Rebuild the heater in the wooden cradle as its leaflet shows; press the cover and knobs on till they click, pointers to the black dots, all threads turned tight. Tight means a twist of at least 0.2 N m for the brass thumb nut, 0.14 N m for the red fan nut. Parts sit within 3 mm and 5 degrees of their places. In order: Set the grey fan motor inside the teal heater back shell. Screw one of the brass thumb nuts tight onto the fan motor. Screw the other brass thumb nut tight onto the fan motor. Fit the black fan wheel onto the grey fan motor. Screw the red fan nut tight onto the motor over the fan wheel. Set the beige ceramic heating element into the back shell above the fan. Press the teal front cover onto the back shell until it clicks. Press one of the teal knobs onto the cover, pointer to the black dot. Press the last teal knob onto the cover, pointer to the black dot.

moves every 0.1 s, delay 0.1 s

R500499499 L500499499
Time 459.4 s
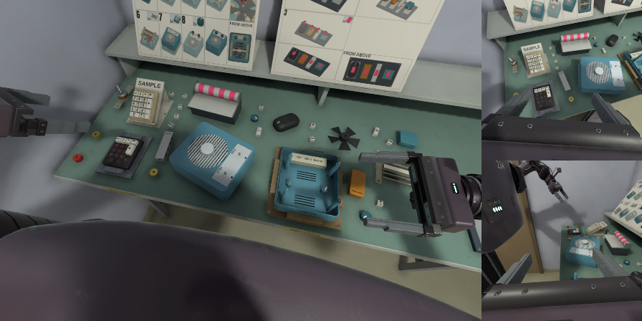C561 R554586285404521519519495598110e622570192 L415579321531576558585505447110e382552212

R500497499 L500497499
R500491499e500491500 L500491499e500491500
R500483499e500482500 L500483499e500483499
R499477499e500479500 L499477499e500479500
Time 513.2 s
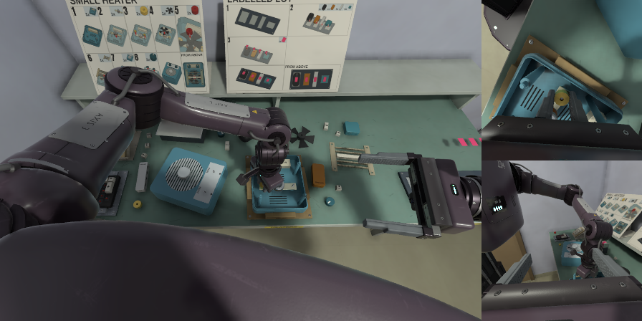C561 R553586285404521519519495598110e621570191 L519668320500600500462500592025e451570321

L499499499500558500500e510482503
L499499499500558500500
L499499499501559500500
L499499499501559500500e513482501
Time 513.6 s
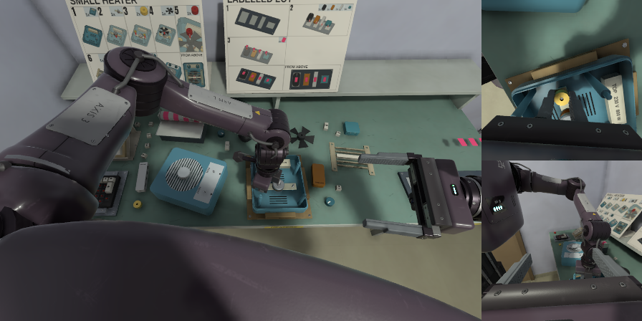C561 R553586285404521519519495598110e621570191 L519668320501600499548500588025e454562323

L499500499500558500500
L498500499500558500500
L498500499500559500500e515481499
Re501499501 L499500499500559500500
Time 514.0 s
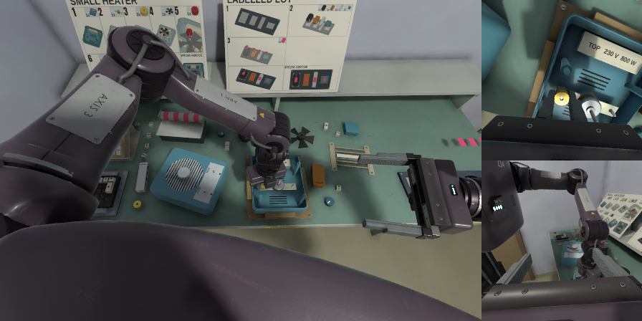C561 R553586285404521519519495598110e621570191 L519667320500600500600500506024e461551323

L499500499500558499500
L499500500500558499500e509488498
L499500500501559499500e504496499
L499500500501559499500e503499499
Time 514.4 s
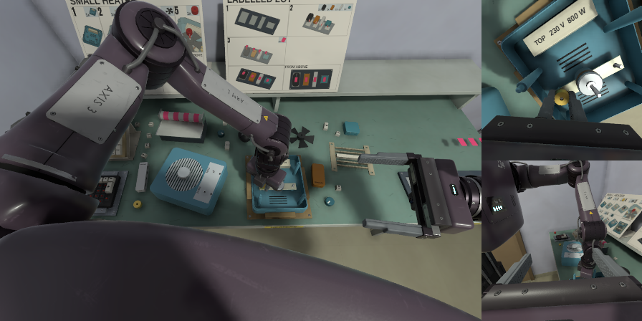C561 R553586285404521519519495598110e621570191 L519668320500600500575500434024e465547322

L499500500500559500500e501501500
L499500499500558500500e501501500
L499500499500558500500e499501501
L499500499500559500500e501501500
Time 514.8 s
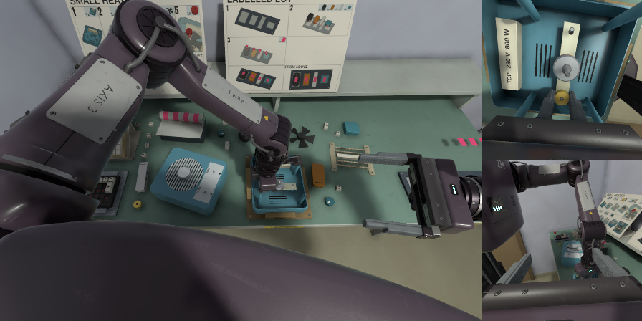C561 R553586285404521519519495598110e621570191 L519668320500600500495500400024e465546322

L499500499500559499511e500501500
L499500499500559499500e503498499
L499500499500555500500
L499500499500534500500
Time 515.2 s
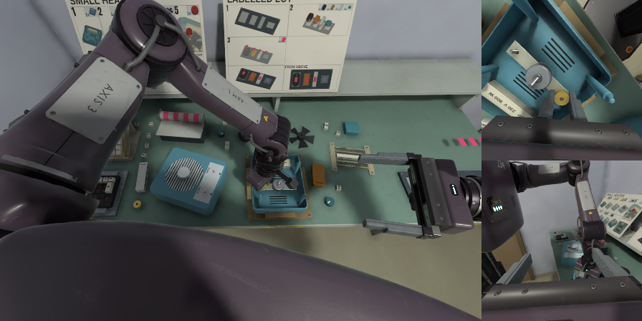C561 R553586285404521519519495598110e621570191 L519668320500600500419500441024e466545322

hold
hold
hold
hold
L499499499
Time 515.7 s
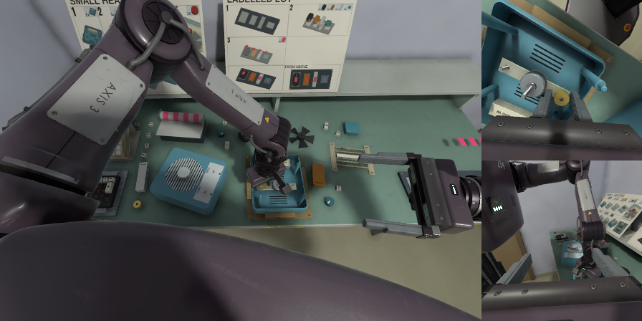C561 R553586285404521519519495598110e621570191 L519668320500600500409500458035e468543321

hold
hold
L499499499500476500500e485520505
L499499499500451500500
L497500501500442500500
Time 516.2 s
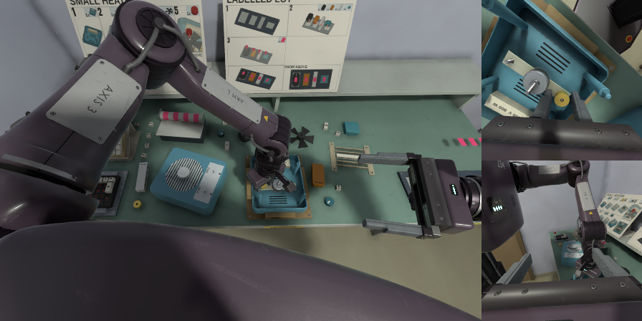C561 R553586285404521519519495598110e620570191 L519668320500600499423500436035e465546322

L499499500500441500500
L499499499500441500500
L499499499501442500500
L499499499500442500500
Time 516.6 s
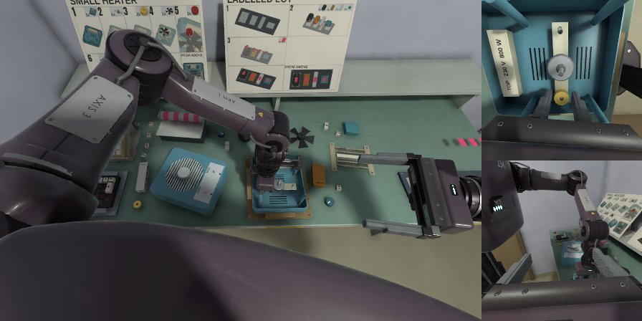C561 R553587285404521519519495598110e621570191 L519668320500600500513500401035e456558323

L499500500500441500500
L499500500500441500500
L499500499500442500500e496513498
L499499499500442500500
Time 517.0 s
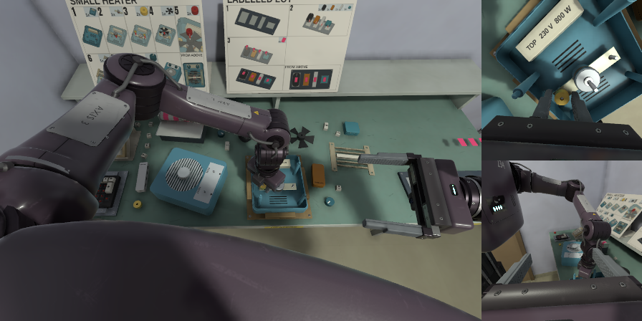C561 R553586285404521519519495598110e621570191 L519668320500600500586500448035e453566322

L500499499500441500500e498513497
L499500499500441500500
L499499500500442500500
L499499499500442500500e498513496
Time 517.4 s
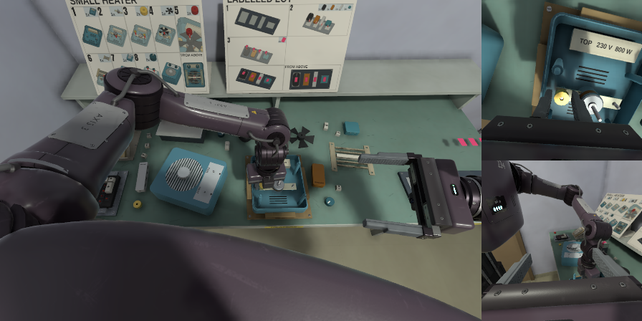C561 R553586285404521519519495598110e621570191 L519668320500600500597500524035e451570321

L499500499500442500500e501503499
L499500499500441500500e502500500
L499499499500441500500e502497501
L499499499499442500500e501500500
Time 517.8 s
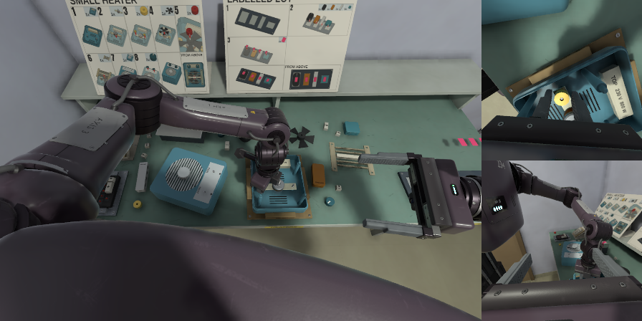C561 R553586285404521519519495598110e621570191 L519668320500600500531500595035e450573321

L499499499500442500500e501500500
L499500499500441500500e501500500
L499499499500441500492e501502499
L499499499500441500500
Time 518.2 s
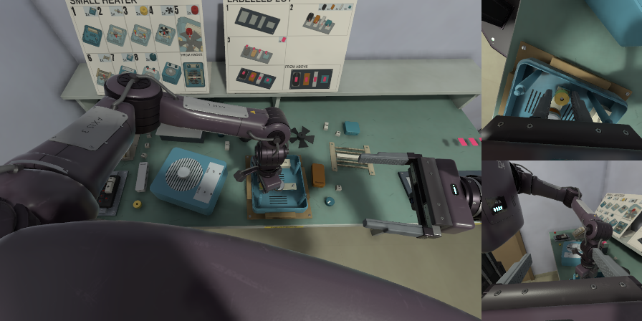C561 R553586285404521519519495598110e621570191 L519668320500600500446500584035e450573320

L499500500500445500500e498511496
L499500500500466499500
L499499500500489499492
L499499499500499500492
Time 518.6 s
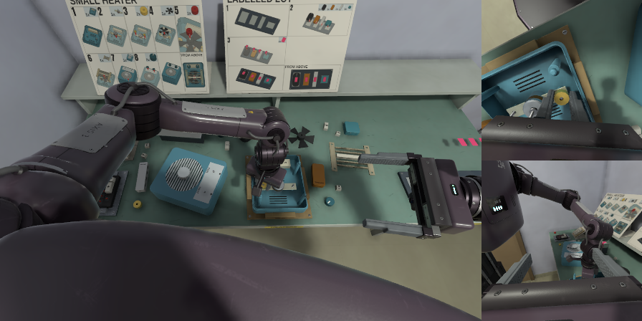C561 R553586285404521519519495598110e621570191 L519668320501600500411500545025e449576319

hold
hold
L499500499500500500492
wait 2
L499500499500524500500e505486505
L499500499500547500500e508478507
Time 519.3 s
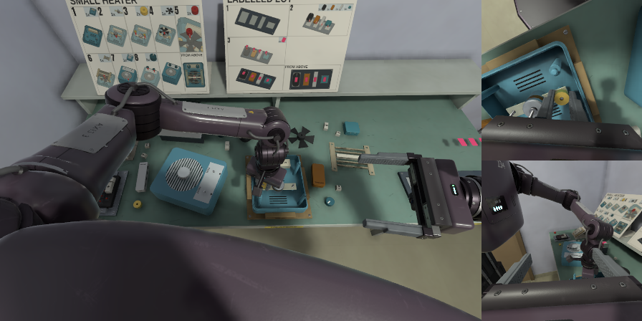C561 R553586285404521519519495598110e621570191 L519668320500600500413500549025e450574320

L499500499500554500500
L499500499500555500500e508483504
L499500499500556500500
L499500499500556500500
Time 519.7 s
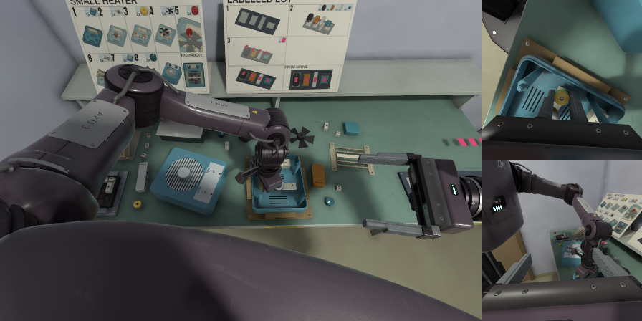C561 R553587285404521519519495598110e621570191 L519668320500600500478500598025e453566322

L499500499500555500500
L499500499500555500500
L499500499501555500500
L499500499501555499500
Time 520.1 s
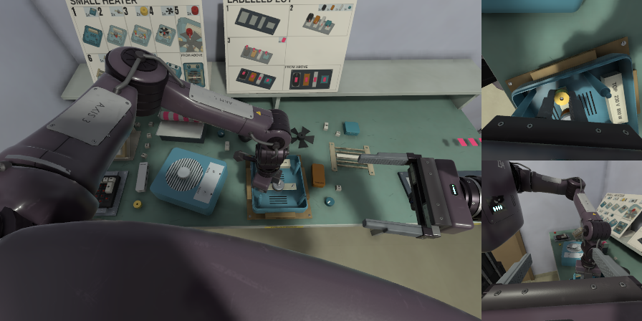C561 R553586285404521519519495598110e621570191 L519668320500600500550500587025e455561323

L499500499500556499500
L499500499500556500500e513483499
Re502498502 L499500499500555500500
L499500499500555500500e516481498
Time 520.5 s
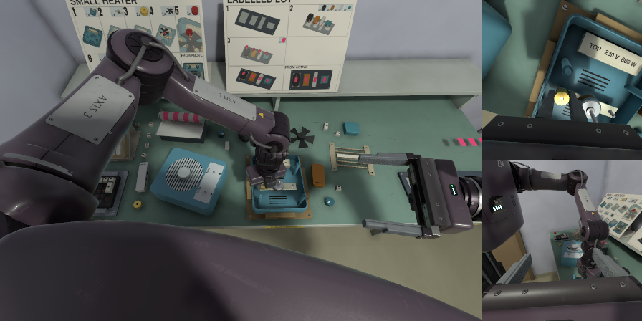C561 R553587285404521519519495598110e621570191 L519669320500600500600500510025e460554323

L499500499501555500500
L499500499501556500500e507493499
L499500499500556500500e501502500
L499500500500555500500e500503501
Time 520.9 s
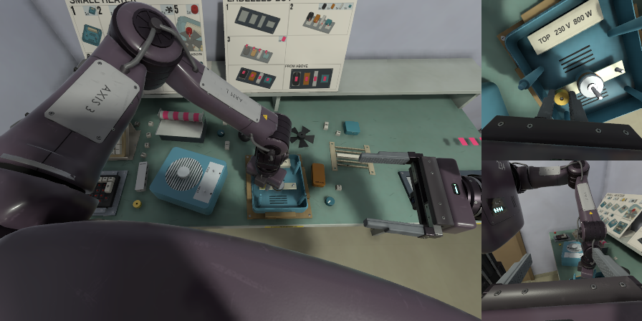C561 R553586285404521519519495598110e621570191 L519668320500600500573500432025e463548322

L499500500500555499500e500501500
L499500500500555499500e500501500
L499500500500555500500e500503501
L499500500500555500500e501502500
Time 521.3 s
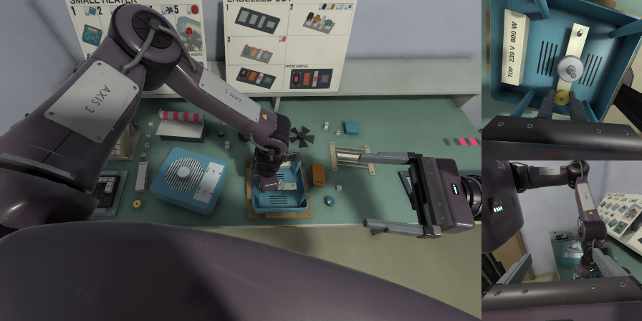C561 R553586285404521519519496598110e621569191 L519668320500600500508500400025e463548323

L499500499500555500500e503499500
L499500499501552500500e501502500
L499500499500533500500
hold
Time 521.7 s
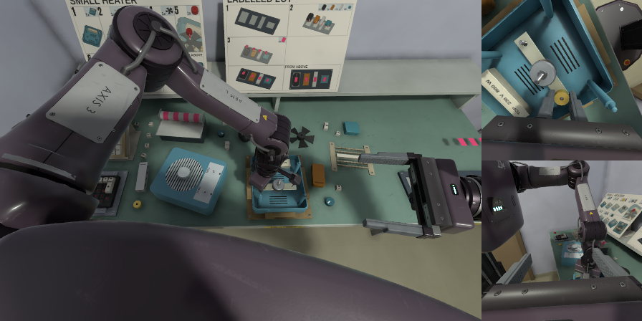C561 R553586285404521519519495598110e621569191 L519668320500600500433500426025e463548322

L499500499500502500500
hold
L499500499500505500500
L499500499500525500500
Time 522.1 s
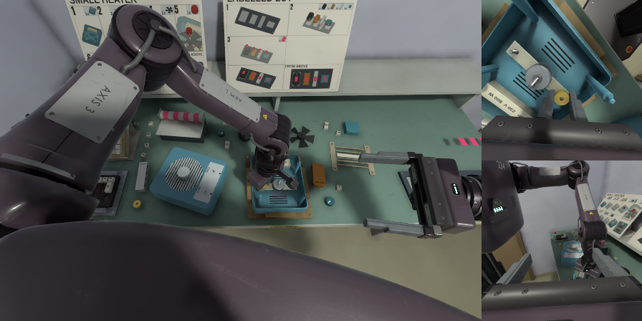C561 R553586285404521519519495598110e621570191 L519668320500600500425500434025e464547322

L499500499500543500500
L499500499500533500500
hold
hold
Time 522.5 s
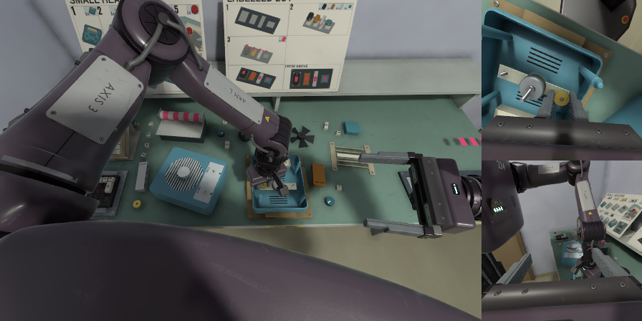C561 R553586285404521519519495598110e621570191 L519668320500600500405500470025e467544321

hold
hold
L498499500500501499510
L498499500500501499509
hold
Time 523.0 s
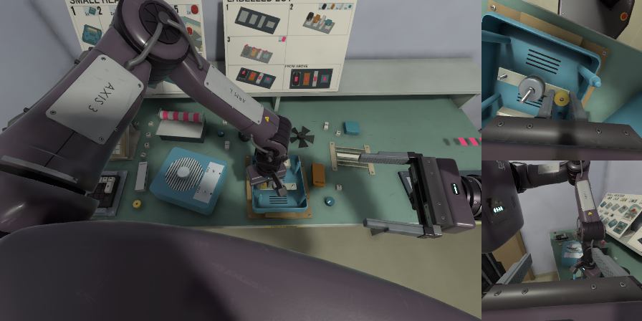C561 R553586285404521519519495598110e621569191 L519668320500600500404500472025e467544322

hold
hold
hold
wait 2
L499500499500475500500
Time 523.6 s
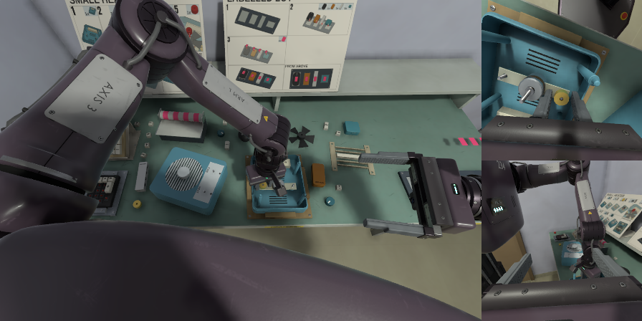C561 R553586285404521519519495598110e621570191 L519668320501600500404501473034e466543321

L499499499500450500500
L499499500500442500500
L499499500500442500500
L499499499500442500500
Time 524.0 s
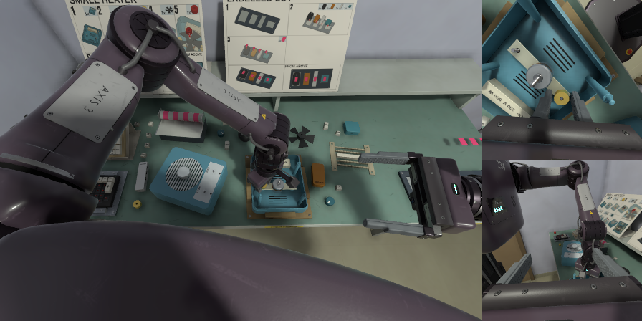C561 R553586285404521519519495598110e621570191 L519667320501600500445500417034e460551323

L499499499500442500500
L499500499500441500500
L499500499500441500492
L499500499500442500500
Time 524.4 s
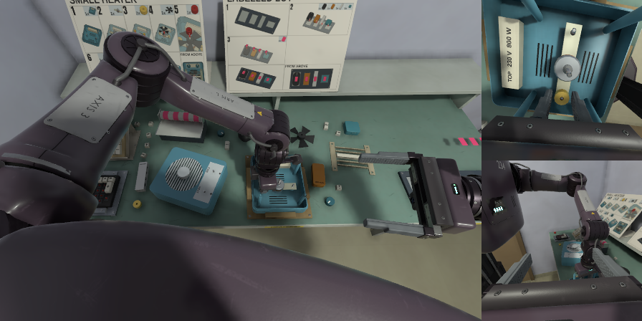C561 R553586285404521519519495598110e621570191 L519667320500600500531500405034e455560323

L499500500500446500500
L499499500500467500500
L499499499500489500500
L500499499500498500492
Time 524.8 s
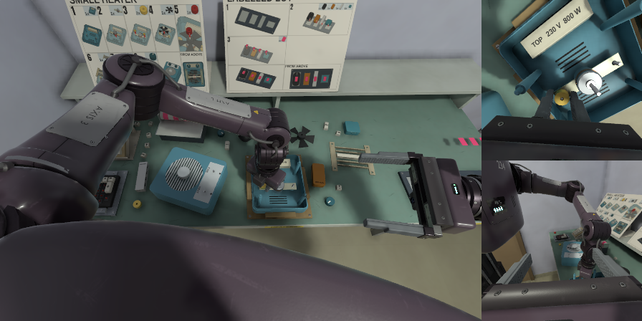C561 R553586285404521519519495598110e621570191 L519667320500600500581500441026e453565322

hold
hold
hold
L499499499500525500492
L499499499500546500500
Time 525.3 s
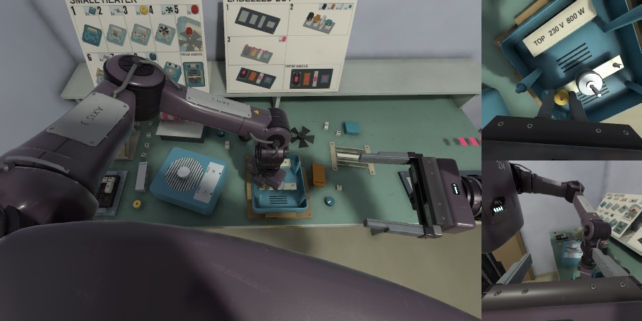C561 R553586285404521519519495598110e621570191 L519667320500600500578500438025e454564323

L499499499500533500500e507488501
L499499499500512500500
hold
L499499499500502499500
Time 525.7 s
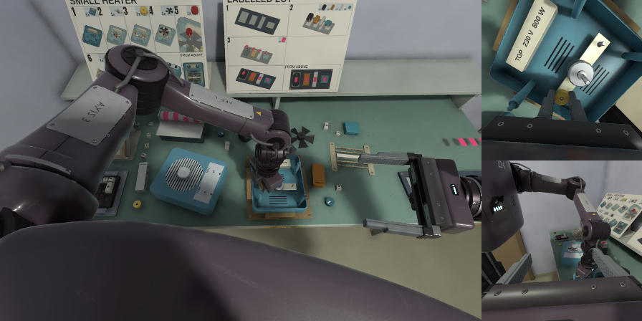C561 R553586285404521519519495598110e621569191 L519668320500600500549500413024e455562323

hold
hold
L499499499500501500512
hold
hold
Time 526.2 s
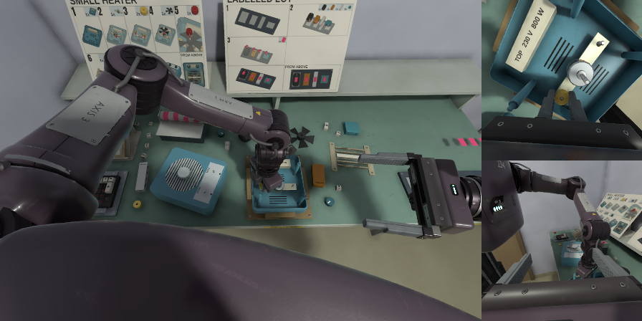C561 R553586284404521519519495598110e621569191 L519668320500600500548500412024e455561323

hold
hold
hold
L499498499
L498487499
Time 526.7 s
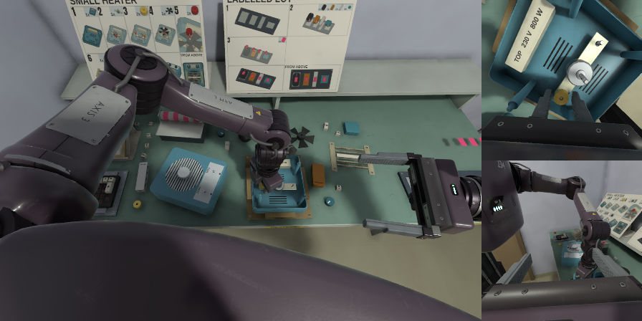C561 R553586285404521519519495598110e621569191 L519668320500600500547500412036e455561323

L497473500501500500500
L490461505506502498500
L480457509512504496500
L466465514516505495500
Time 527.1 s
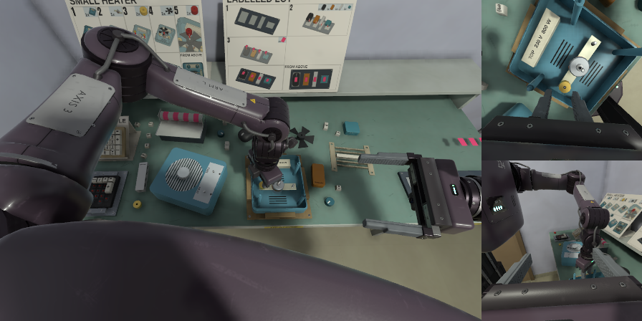C561 R553586284404521519519495598110e620569191 L516655322502600506546505411036e450555324

L455478519518505495500
L450488521519505496500e447486491
L449493521519506496506e443490485
L449494520519506496500
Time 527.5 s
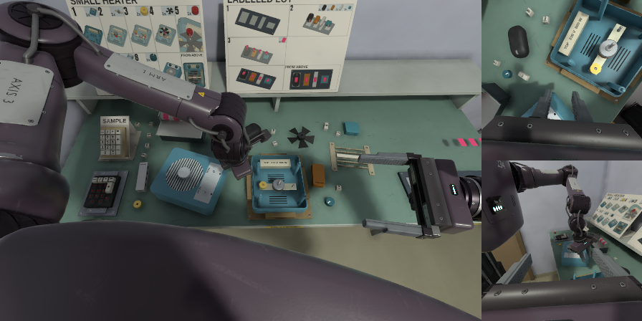C561 R553586285404521519519495598110e621569191 L495646331512592536538529412036e422545320

L450495519519505496500
L454495517518504497500
L458496515516504498500
L464496514514504498500
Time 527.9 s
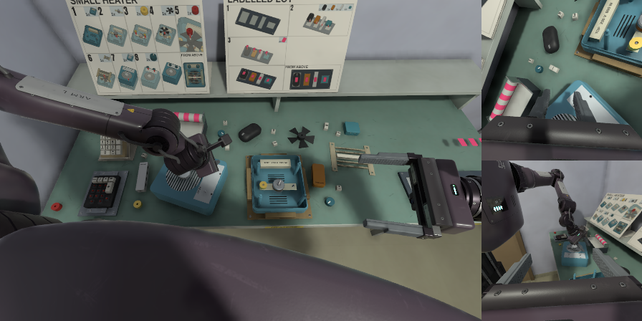C561 R554586285404521519519495598110e621569191 L477644338518581556535548419042e400546308

L471496512512503498500
Re501500502 L479496509509502499500e477510468
L490497504
L497499501
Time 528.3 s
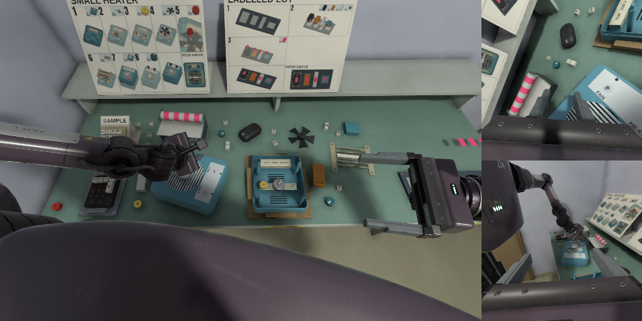C561 R554586285404521519519495598110e622569191 L465643343522571567533559426042e384549290

hold
hold
hold
hold
B498494505
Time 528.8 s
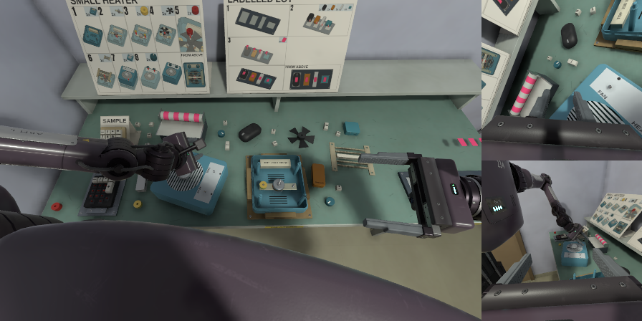C561 R554586285404521519519495598110e621570191 L465643343522571567533559426042e382550288

B496482517
L502498498501500500500 B493468530
B490457541
B488450547
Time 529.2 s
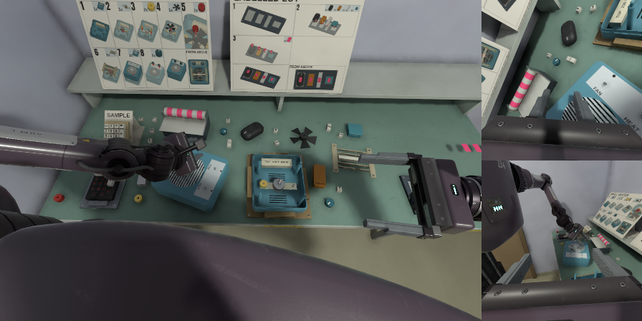C561 R554586284404522519519496598110e626570191 L466643343522571567533559426042e386550284

B488448550
B489450548
B491457542
B493468531
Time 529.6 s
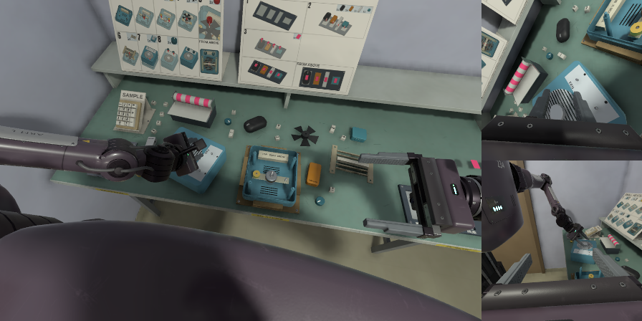C560 R553586285404521519519495598110e621570192 L465642344522571567533560427042e382550289

B496481518
hold
hold
hold
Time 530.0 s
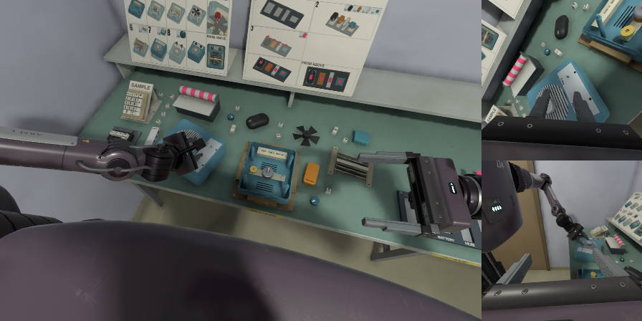C561 R553587285404521519519496598110e620569192 L464642344522571567533559427042e381550288

hold
hold
hold
hold
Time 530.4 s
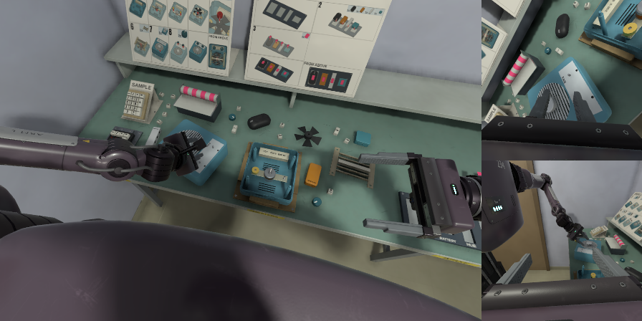C561 R554586285404521519519495598110e622570191 L465642343522571567533559427042e383550288

hold
hold
hold
L486502501495500501500e491502485
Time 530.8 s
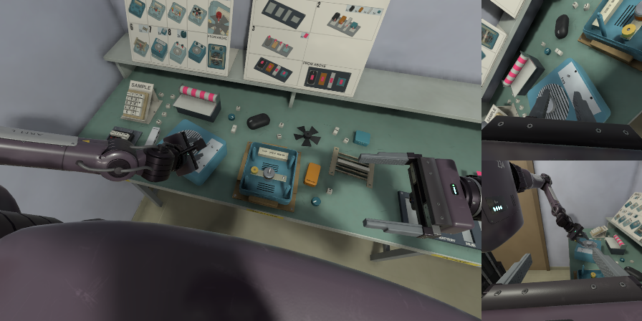C561 R554586285404521519519495598110e622570191 L465642343522571567533559427042e383550288

L470505502490500503500e485504471
L453508503485500505500e485503467
L442509504481499506500e489502473
L437510505479499507500
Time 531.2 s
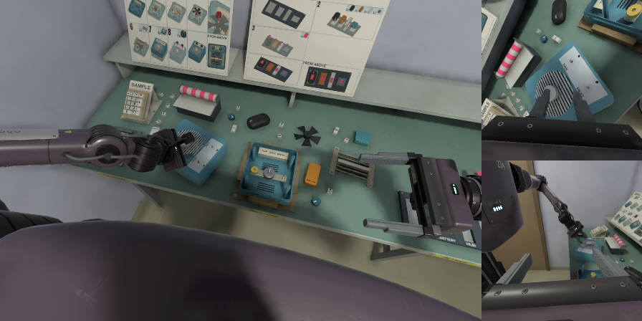C561 R554586285404521519519495598110e621570191 L450645345518582554530548417042e376551275

L437510505478499507500
L439511505479499507500
L441514505479499507500
L446523503479499507500
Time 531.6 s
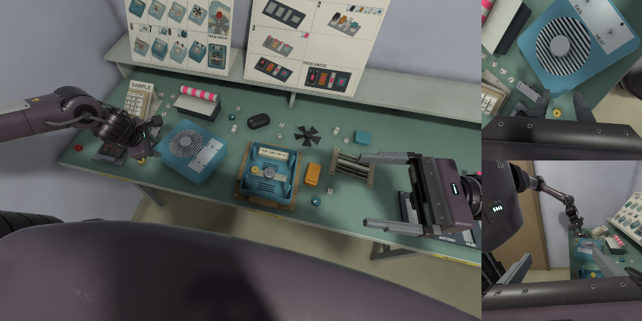C561 R554586285404521519519495598110e622570191 L423650347509596525528522407042e377550277

L454531502480499507500
L470532501486500505500
L485525501494500503500
L495513499
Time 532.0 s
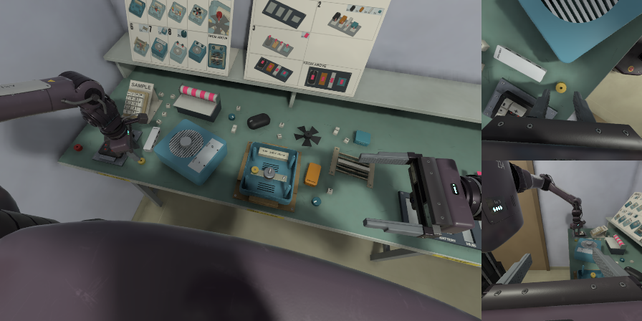C561 R554586285404521519519496598110e622570191 L406663348501600500528500404042e385551291

L499503498
hold
hold
hold
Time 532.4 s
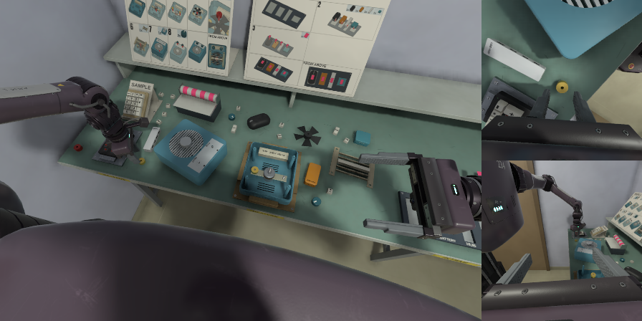C561 R554586285404521519519495598110e622570191 L406665348500600500528500404042e385551292

hold
hold
L501499499
hold
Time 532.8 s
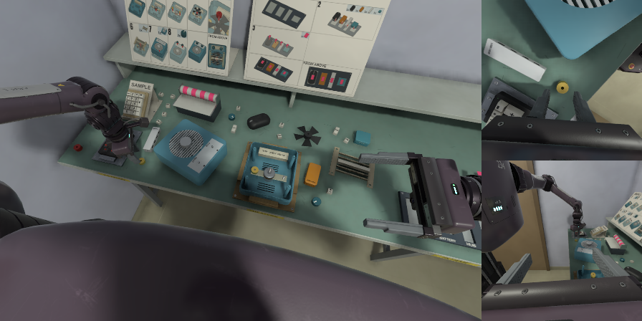C561 R554586285404521519519495598110e622570191 L406665348500600500528500404042e385551291

L501499500
hold
hold
L501510498499500500500
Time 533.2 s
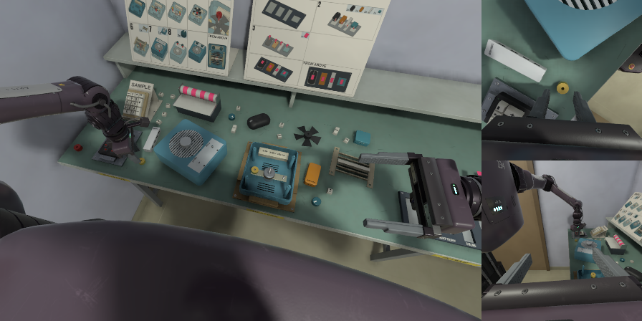C561 R554586285404521519519495598110e622570191 L406665349500600500528500404042e385551292

L501521498
L501521498
L501515499
L500509499
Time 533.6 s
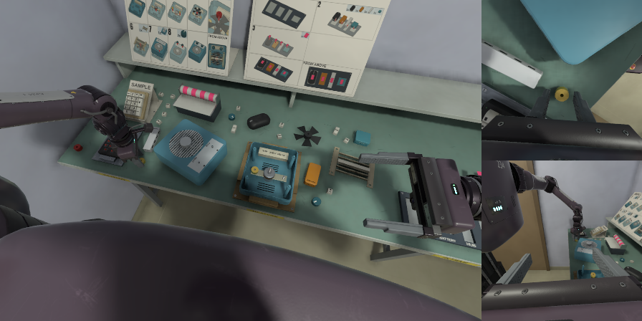C561 R554586285404521519519496598110e622570191 L406673348500600499528499404042e388554295

L500505499
L500502499
hold
hold
